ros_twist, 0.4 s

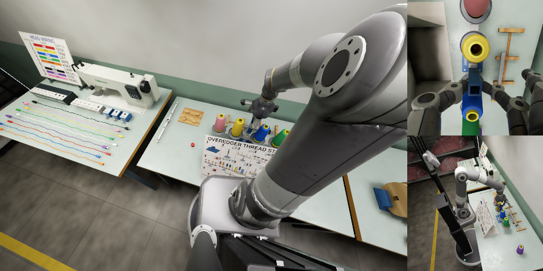R 469 -71 968, 4 -1 -100, 98 -22 4, 19, tips 0 -23 175, 30 95 176, 0 19 177, -30 94 176. Base. Camera 8 162 1568, 51 4 -86, 9 -100 0

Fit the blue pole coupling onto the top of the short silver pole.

twist: {linear: {x: -0.003, y: 0.001, z: -0.072}, angular: {x: -0.03, y: -0.03, z: 0.00}}
gripper: {position: 0.004}
thumb: {thumb_x: 0.000, thumb_y: 0.000, thumb_z: 0.000}
index: {index_x: 0.000, index_y: 0.000, index_z: 0.000}
middle: {middle_x: 0.000, middle_y: 0.000, middle_z: 0.000}
ring: {ring_x: 0.000, ring_y: 0.000, ring_z: 0.000}
cmd_vel: {linear: {x: 0.000, y: 0.000}, angular: {z: 0.000}}
